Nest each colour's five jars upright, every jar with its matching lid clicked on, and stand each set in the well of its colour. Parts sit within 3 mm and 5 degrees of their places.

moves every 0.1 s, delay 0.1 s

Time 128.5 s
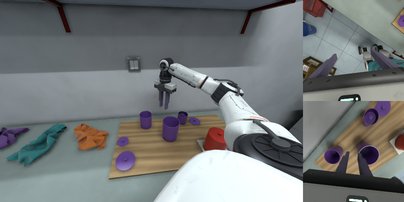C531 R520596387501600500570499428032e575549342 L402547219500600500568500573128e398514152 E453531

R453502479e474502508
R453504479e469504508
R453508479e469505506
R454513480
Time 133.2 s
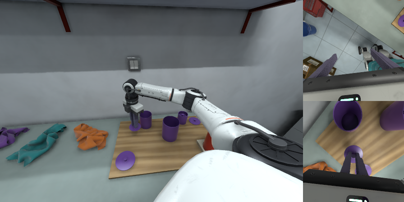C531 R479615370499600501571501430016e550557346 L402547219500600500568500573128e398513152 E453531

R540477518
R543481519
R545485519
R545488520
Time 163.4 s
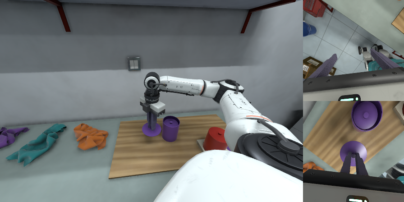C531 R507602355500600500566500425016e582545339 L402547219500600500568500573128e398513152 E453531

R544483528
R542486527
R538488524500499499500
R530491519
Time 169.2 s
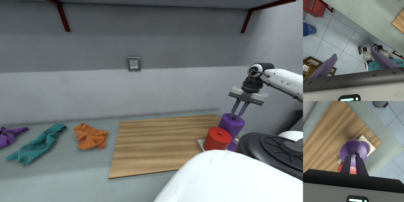C531 R619597358500600501565500424016e622538283 L402546219500600500568500573128e398513153 E453531

R512505478e502501479
R507503487e501503488
R503501494e500500495
Re500499499
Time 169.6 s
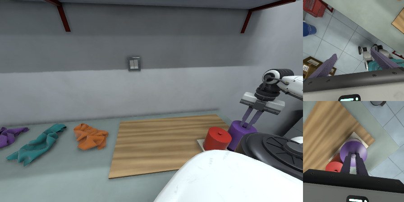C531 R625600347500600500565500424016e623540272 L402546219500600500569500573128e398513152 E453531

hold
hold
hold
hold
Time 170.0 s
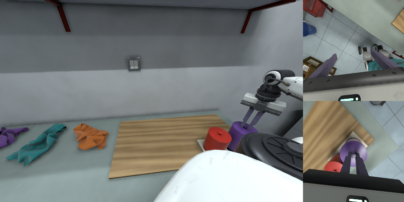C531 R626600347500600500565500424016e623540272 L402547219500600500569500573128e398513152 E453531

R500499500
R500500500
R500503500
R499507500
R499511499
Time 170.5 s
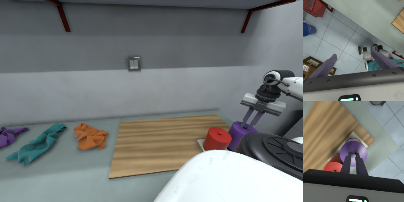C531 R626601347500600500565500424016e623540272 L402546219500600500568500573128e398513152 E453531

R500512499
R500510500
R500507500
R500503500
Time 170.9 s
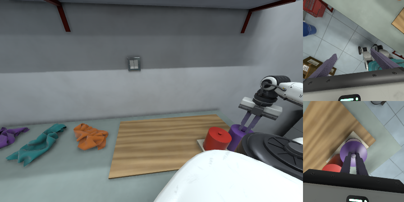C531 R626606347500600500565500424016e623541271 L402546219500600500568500573128e398513152 E453531

hold
hold
hold
R500500500500500500516
hold
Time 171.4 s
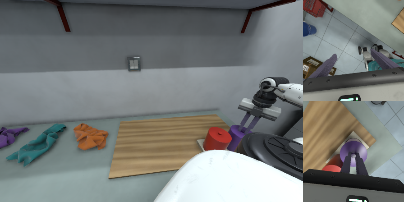C531 R626608347500600500565500424016e624541272 L402546219500600500568500573128e398513152 E453531

hold
hold
hold
hold
R500496500500500500538
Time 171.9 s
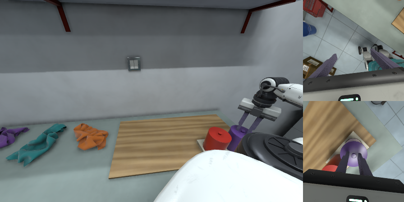C531 R626608347500600500565500424032e624541272 L402547219500600500568500573128e398513152 E453531

R500492500
R500486499e500499500
R500480499
R500473500
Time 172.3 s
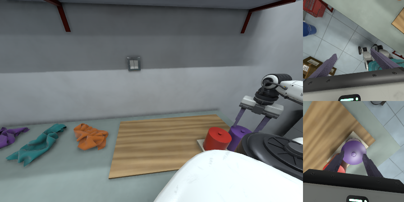C531 R626603347500600500565500424070e624541272 L402547219500600500568500573128e398513152 E453531

R500470500
R499471500
R500475500
R500482500e499496503
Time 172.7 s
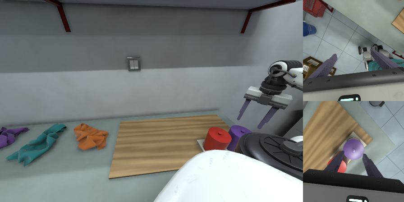C531 R626590347500600500565500424070e623536272 L402547219500600500568500573128e398513152 E453531

R500489500e500500503
hold
hold
R500501500
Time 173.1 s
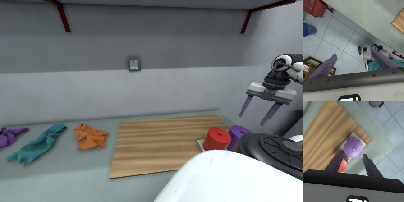C531 R626587347500600500565500424070e623536273 L402547219500600500568500573128e398513152 E453531

hold
hold
hold
hold
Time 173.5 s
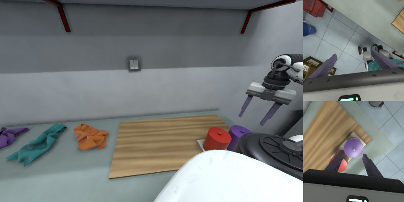C531 R626587347500600500565500424070e623536273 L402547219500600500568500573128e398513152 E453531

hold
hold
hold
hold
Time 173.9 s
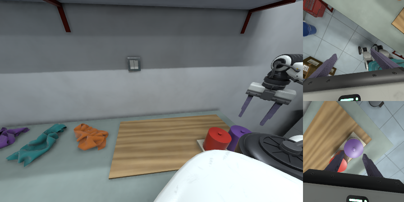C531 R626587347500600500565500424070e623536273 L402547219500600500568500573128e398513152 E453531

done
